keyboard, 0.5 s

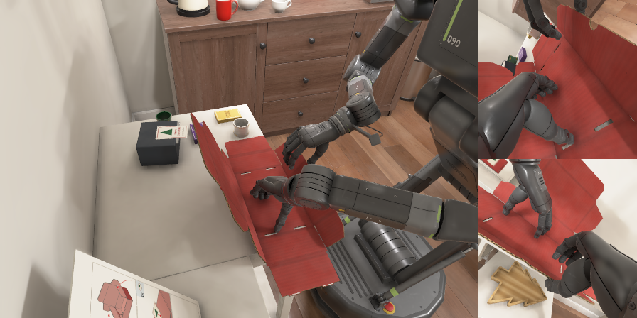R 165 618 645, -39 92 -12, -87 -40 -28, 38, tips 15 19 125, 21 71 125, 4 72 125, -12 72 122, -28 74 109. L 83 648 509, -26 96 -5, 25 1 -97, 87, tips 13 3 125, 20 -99 125, 4 -97 125, -12 -99 121, -27 -96 106. Base. Camera 1444, 0 68 73, 100 0 0

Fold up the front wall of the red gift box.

R> a42 r14 s11 i4 l11 x15 thumb 1 4 0 L> x2
